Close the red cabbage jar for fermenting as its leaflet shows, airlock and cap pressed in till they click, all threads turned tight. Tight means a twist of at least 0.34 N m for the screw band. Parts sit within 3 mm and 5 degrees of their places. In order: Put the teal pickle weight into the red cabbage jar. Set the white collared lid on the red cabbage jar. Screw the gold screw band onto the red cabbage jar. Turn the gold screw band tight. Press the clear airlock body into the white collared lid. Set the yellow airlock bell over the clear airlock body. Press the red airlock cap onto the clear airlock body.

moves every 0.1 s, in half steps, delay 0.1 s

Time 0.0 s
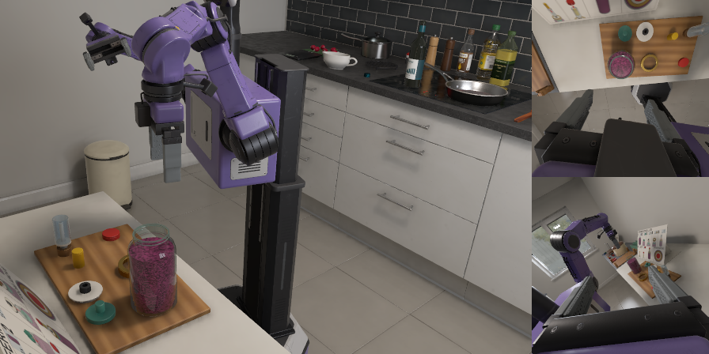C525 R399578591536507407412535469094e411604714 L460598460500600500460500591094e468547544

hold
Le512494498
Le530486497
Le548480493
Le548482491
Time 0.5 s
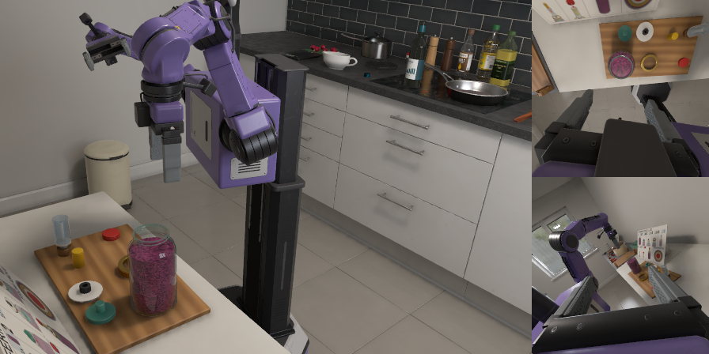C525 R399579591536507407412535469094e411604714 L459598460500600500460500591094e470546543

hold
hold
hold
hold
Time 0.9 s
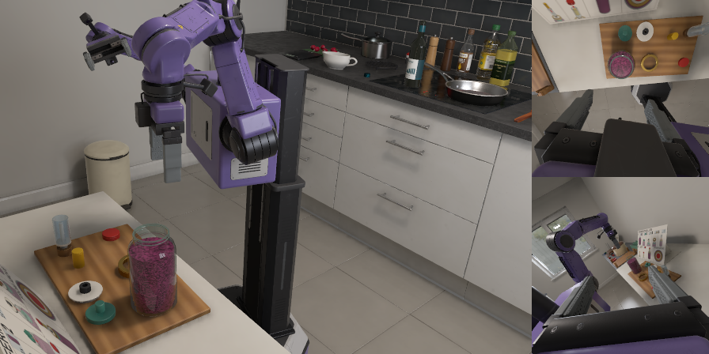C525 R399578591536507407412535469094e411604714 L459598460500600500460500591094e476543542

B500500503
B499500509
B498500519
B497500529
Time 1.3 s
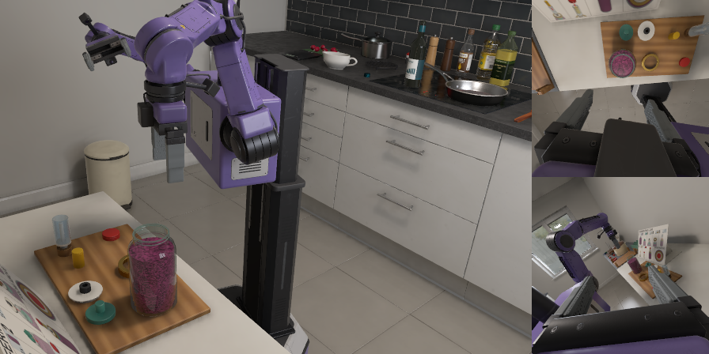C525 R399579590537507407412535468094e411604714 L462598460500600500458500591094e477543542

L504500498 B496500538
R502500498 B495500546
R502500498 B494500553
B494500560
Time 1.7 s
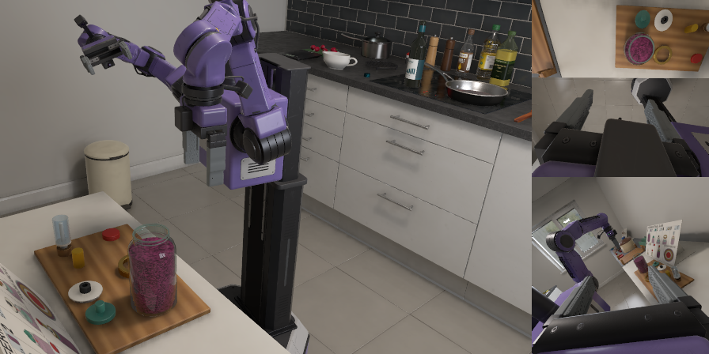C525 R403579581547507412416535458094e401604706 L480598458500600500448500586094e484543542

L502500500 B493500567
L502500500 B493499573
B492499578
R502498498 B492499581
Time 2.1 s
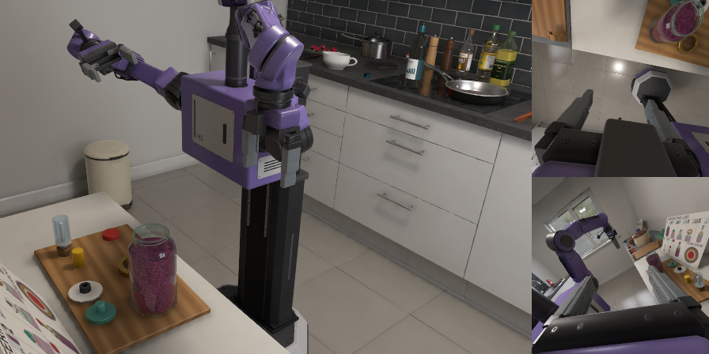C525 R412579566563507423426535442094e386604689 L511598460500600500433500574094e498543543

B491499584
B491499587
L502500502 B491499588
B491499587
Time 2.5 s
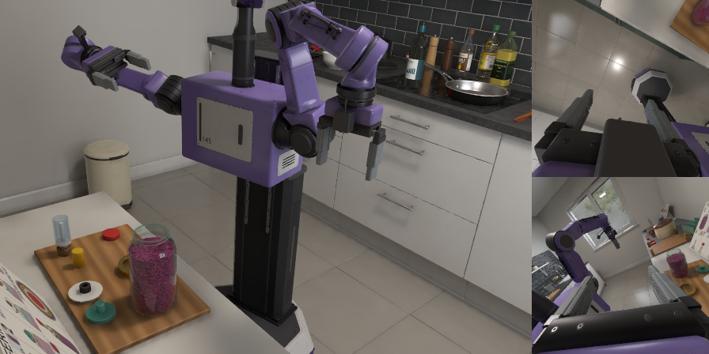C525 R426578549580507440442535426094e372604664 L548598471500600500417500556094e515543549

B491499586
B491499585
B491499582
B492499577
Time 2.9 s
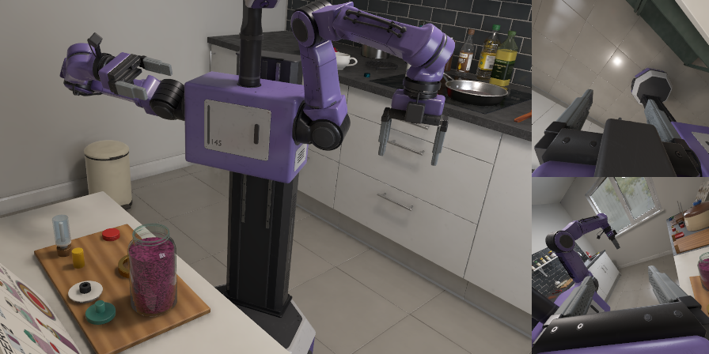C525 R445578537592507462462535414094e364604635 L582598492500600500406500534094e531543559

B493499572
L498498498 B493500567
R498500500 B493500561
R498500502 B494500554
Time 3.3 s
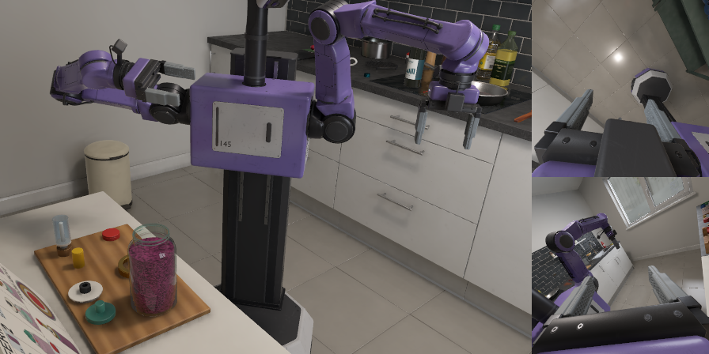C525 R462578531598507481480535409094e363604609 L605598514500600500401500514094e543543570

B496500546
L498500500 B497500537
B497500528
L498500498 B498500520
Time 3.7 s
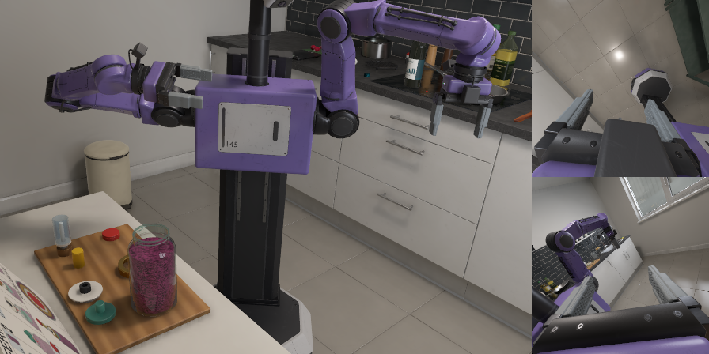C525 R472578529600507493491535407094e365604593 L617598529500600500400500502094e548543578

R498500502 B499500510
L498500498
hold
R498500500
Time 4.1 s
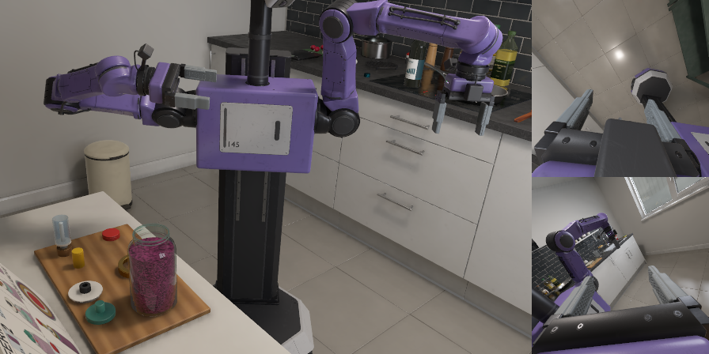C525 R475578529600507496494535406094e366604589 L619598533500600500400500499094e550543580

hold
hold
hold
hold
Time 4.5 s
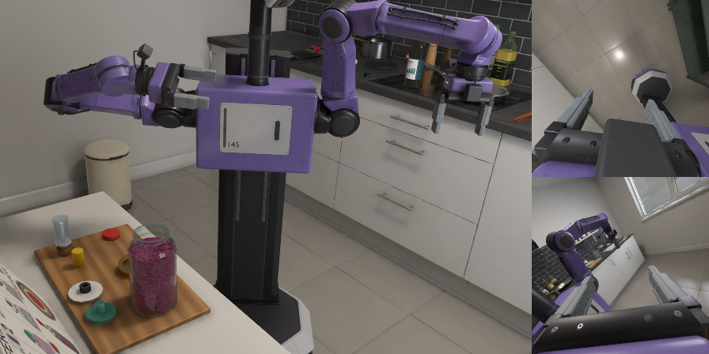C525 R474578529600507496494535406094e366604589 L619598533500600500400500499094e550543580

R496484486496510488500
R493468468493522476500
R486452450489536466500
R478446437489544462500
R468446429489552462500
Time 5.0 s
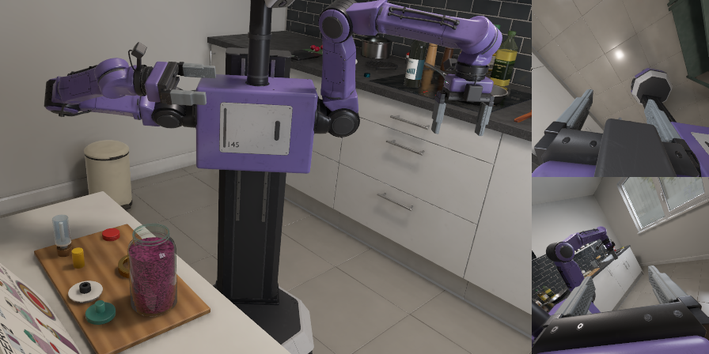C525 R474575526599498488489533406094e366606590 L619598532500600500400500499094e550543580

R460450425491558464500
R452460422495562470500
R446466426499564474500
R450476440503556480500
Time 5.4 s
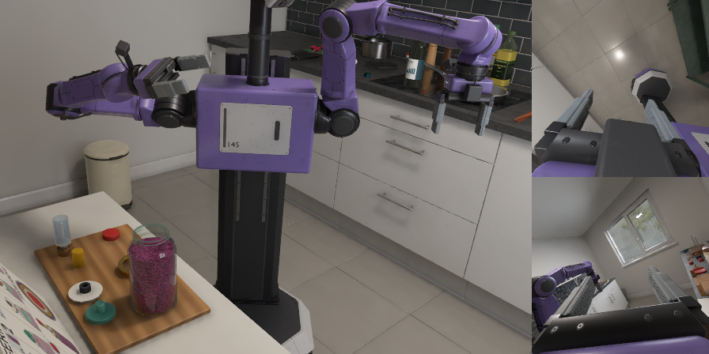C525 R467565511585473454464533413094e365609592 L619598532500600500400500499094e550543580

R457486453504546486500
R465496463506538492500
R463498463508536494500
R453502457512546496500
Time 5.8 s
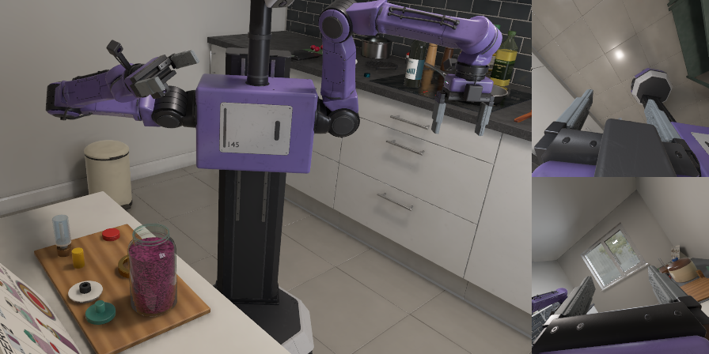C525 R459562501564467431442539428094e365609592 L619598533500600500400500499094e550543580

R442508448520554497500
R436518448526560501500
R433526454532560505500e507468472
R435536462540558509500e507466468
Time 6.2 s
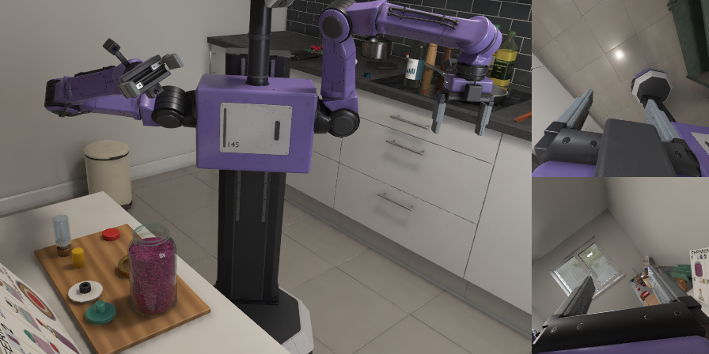C525 R449563493539474412425546453094e366606590 L619598533500600500400500499094e550543580

R437546468546554509500e513460462
R443550478552548512500e513454466
R446554486556542514500e517448471
R452558499560536516500
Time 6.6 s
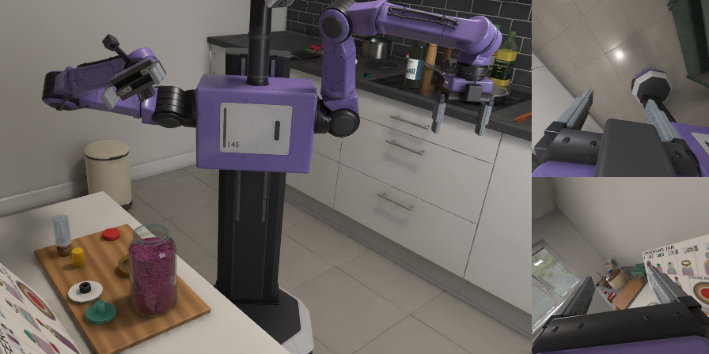C525 R438571487508501400413548493094e368599585 L619598532500600500400500499094e550543580

R458562507564532514500
R463564517568526514500
R471562525574520512500
R477560533576514510500
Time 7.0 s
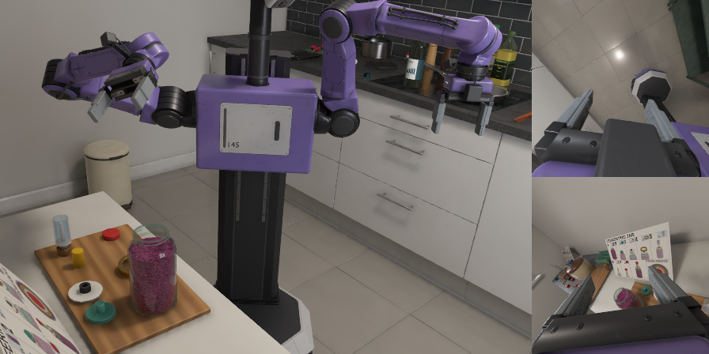C525 R430580487489533406411538524094e371590580 L619598533500600500400500499094e550544580

R485556542576508508500
R493550548574502506500
R499542548570498502500
R503528542556496500500
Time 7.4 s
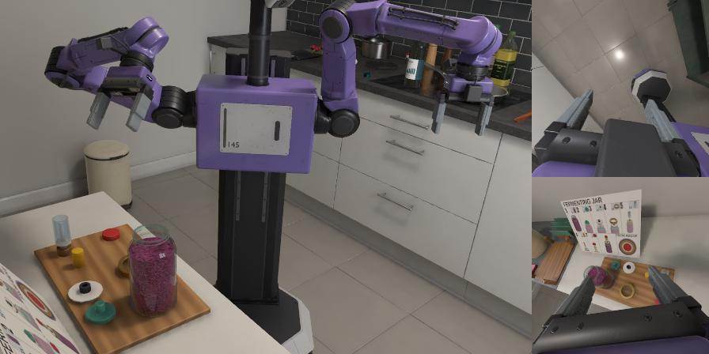C525 R426592494478573436411513544094e376582577 L619598532500600500400500499094e550544580

R503518530542496497500
R501508518
R500504508510500498500
R500502502502500500500
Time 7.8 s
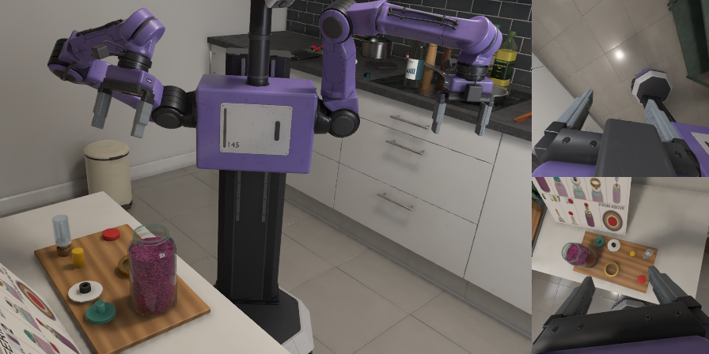C525 R427596500480588458410501544094e379577575 L619598532500600500400500499094e550544580

hold
R500500500
hold
hold
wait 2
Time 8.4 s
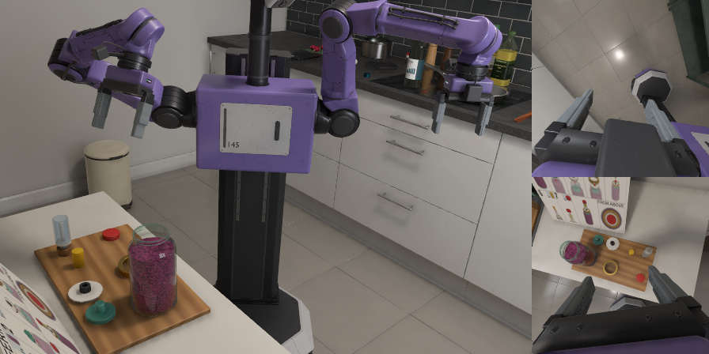C525 R427597501480589460410500544094e379577575 L619598532500600500400500499094e550544580

R498488486500498500500
R495482466500492500500
R492494434498482500500
R491520410498472502500
R491546394496462502500
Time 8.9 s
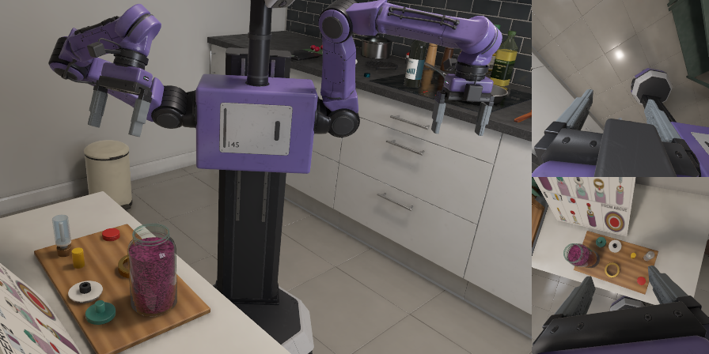C525 R426594495482589459408500540094e381576573 L619598533500600500400500499094e550544580

R493562392496456502495
R495570398494454500500
R497574408494454500488
R501576414494454500500
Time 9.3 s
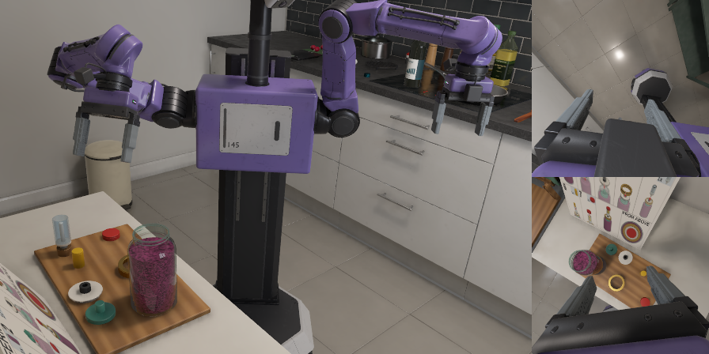C525 R425604477492589454401499516089e381581566 L619598532500600500400500499094e550544580

R503578418494454500485
R504582422494454498500
R504584426494454498487
R506590432494454498500
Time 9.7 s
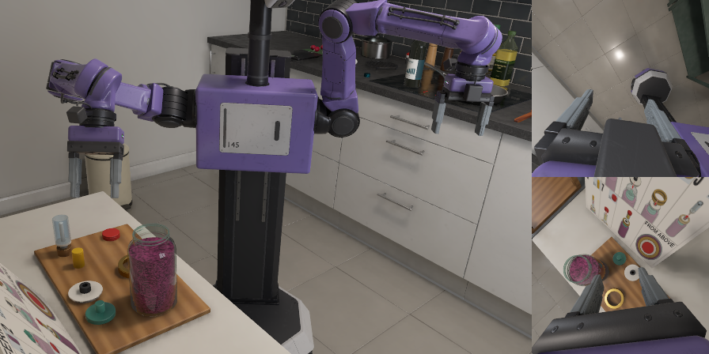C525 R425618462506587452401500488062e382587560 L619598532500600500400500499094e550544580

R508594436494454498495
R512602442496454498500
R514608446496454498500
R517612459496458498500
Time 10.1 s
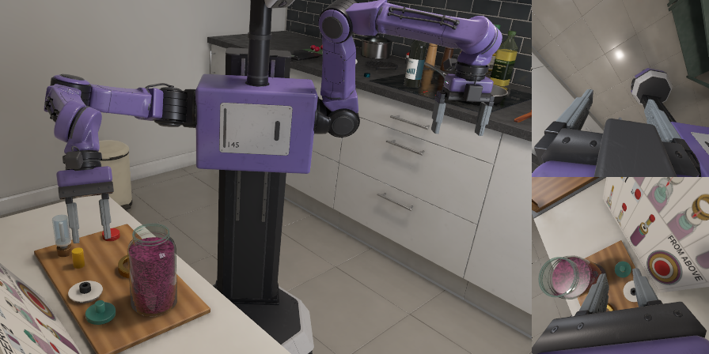C525 R427634450520586454408500460044e385595553 L619598533500600500400500499094e550544580

R519610469494462498500
R517592483496474498500
R510568492496484498500
R504538498
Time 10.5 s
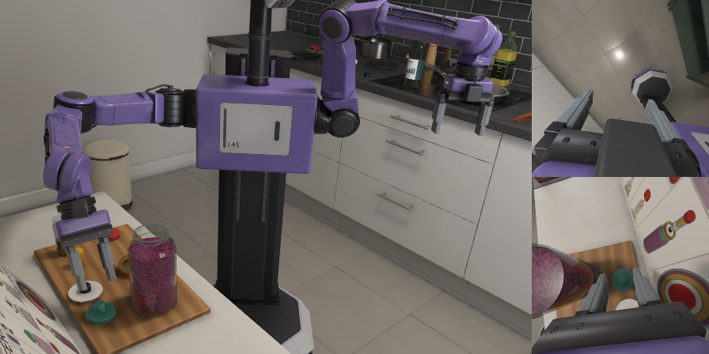C525 R430654443532585458420500440044e388603547 L619598532500600500400500499094e550544580

R502518502
R500504502500500500500
hold
hold
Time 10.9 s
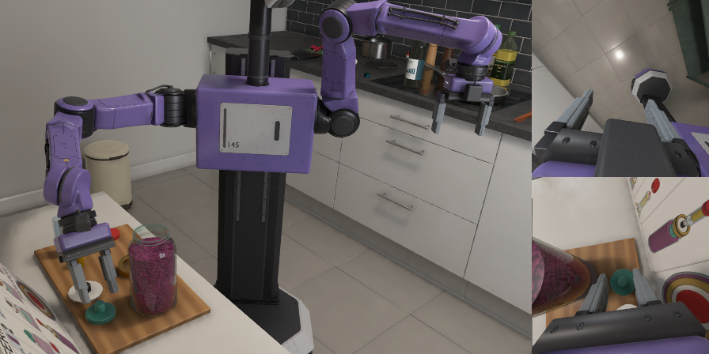C525 R430659443534585458422500437044e388606546 L619598532500600500400500499094e550544580

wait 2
R498514500
R496526502
R496532502
R498526502
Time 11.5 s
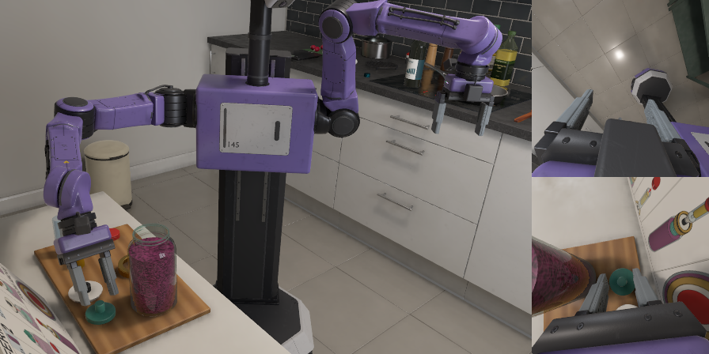C525 R430661443533585459422500438044e388607546 L619598533500600500400500499094e550544580

R500516500
hold
hold
R500500502500500500466
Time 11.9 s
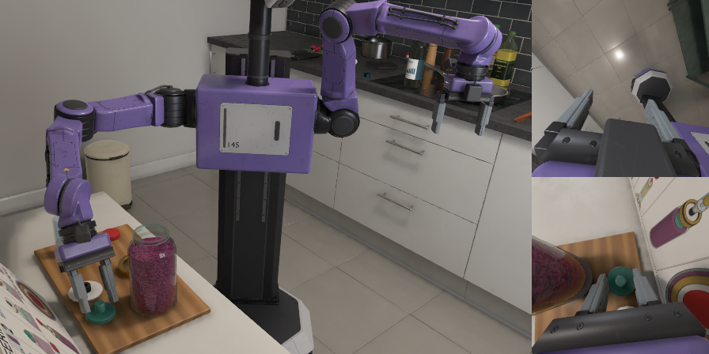C525 R430664443533585459422500438044e388608546 L619598532500600500400500499094e550544580

hold
hold
R500498500
R500494500
R496472498
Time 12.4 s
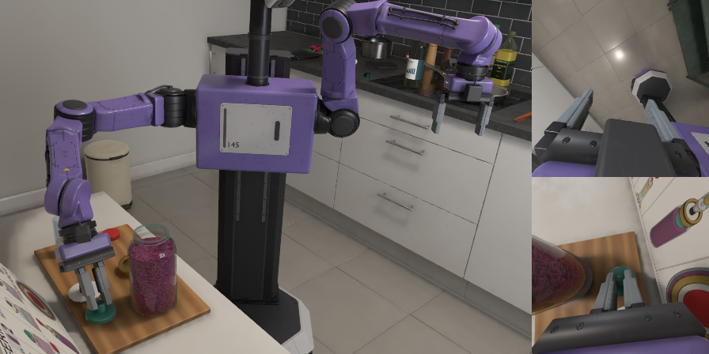C525 R430664444533585459422500438017e388608546 L619598532500600500400500499094e550544580

R492444498500504500500
R486410496500510500500
R482390497500518502500
R484378500500522502500
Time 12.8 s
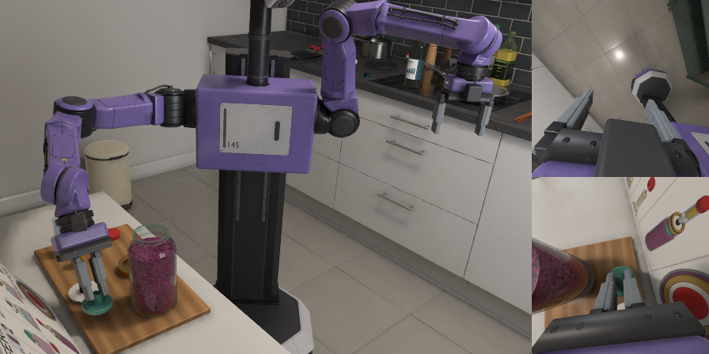C525 R429656443532585458420500439017e388605547 L619598532500600500400500499094e550544580

R490378504500526500500
R502378508500528500500e504454510
R515382516500530500500
R535390527500530500500
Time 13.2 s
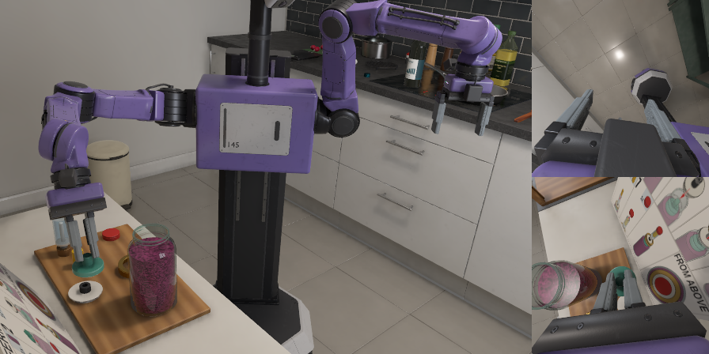C525 R426634443525585453412500452017e388596549 L619598532500600500400500499094e550544580

R555406538500530500500
R577430548500528500500
R590458555500526500500
R592488555500524500500
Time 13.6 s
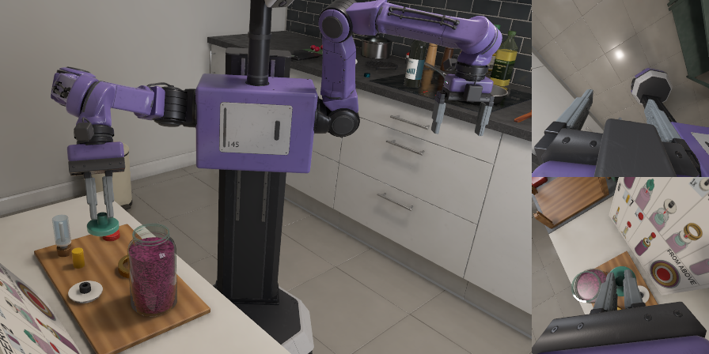C525 R435617450516585449405500470017e389587551 L619598532500600500400500499094e550543580

R587510549502522500500
R563524534502516500500
R539528519
R518522509
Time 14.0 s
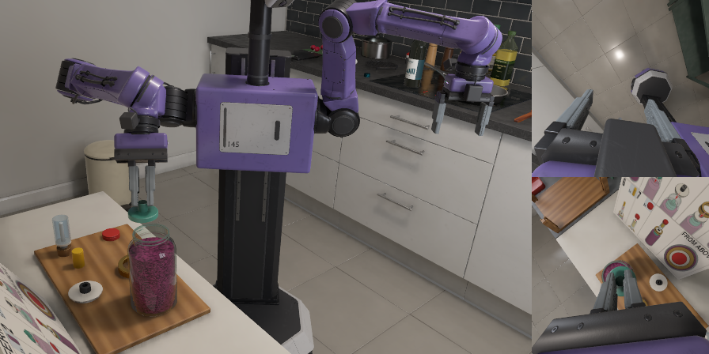C525 R450617458509585448401500483017e392583551 L619598533500600500400500499094e550543580

hold
hold
R500500500
hold
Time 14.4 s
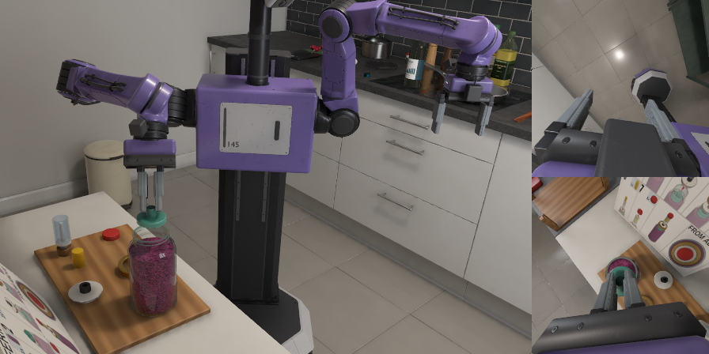C525 R452620459508585448401500484017e392583550 L619598532500600500400500499094e550543580

hold
hold
R500500492
R502502484500502500500
R503506476
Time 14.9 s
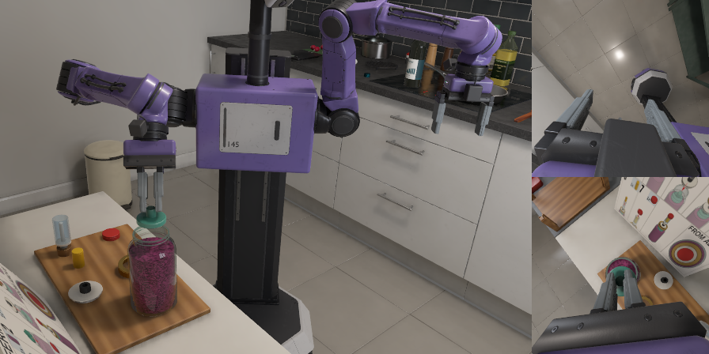C525 R452620459508585448401500484017e393584550 L619598532500600500400500499094e550543580

R503510478
R502512484
R500514492498500500500
R500524498
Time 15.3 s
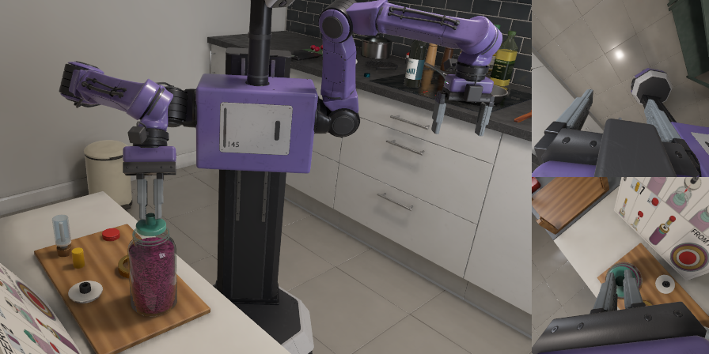C525 R453621455508585448401500485017e395584548 L619598532500600500400500499094e550543580

R500536500
R500546500
R500546500
R500536500
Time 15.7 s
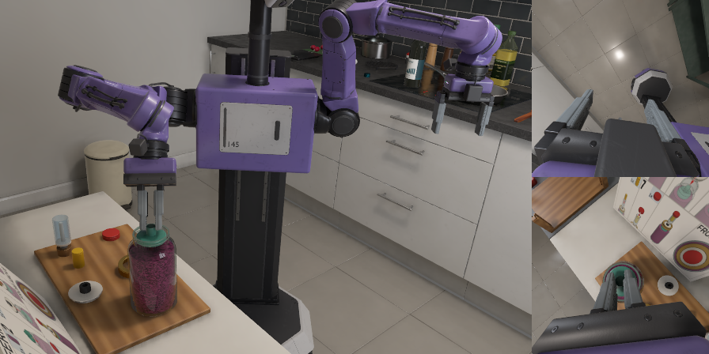C525 R453627455508585447401500485017e394586547 L619598532500600500400500499094e550543580

R500522500
hold
hold
hold
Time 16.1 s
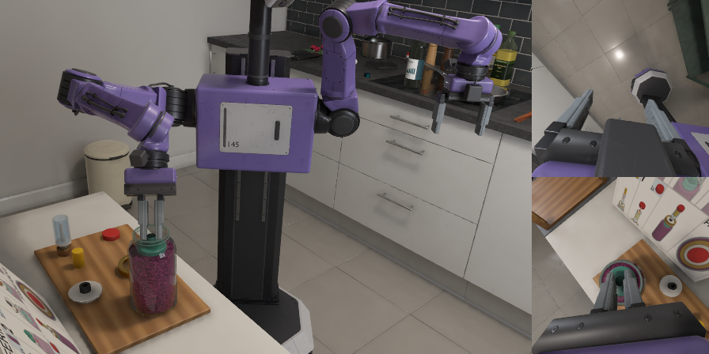C525 R453632455508585447401500485017e394588547 L619598532500600500400500499094e550543580

R500500502500500500510
R500500502500500500506
hold
hold
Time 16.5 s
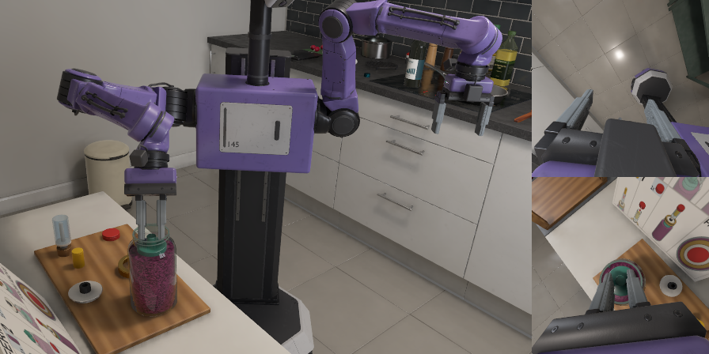C525 R453632455508585447401500485023e393588547 L619598532500600500400500499094e550543580

R500496500
R500474500
R498448500
R490430502500502500500
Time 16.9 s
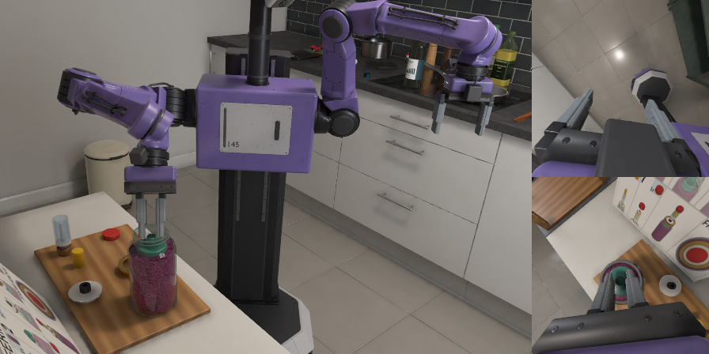C525 R453630455508585447401500485023e394588547 L619598532500600500400500499094e550543580

R474432505500504500500
R440456510500508500500
R408484511500510500504
R388520511502514500500
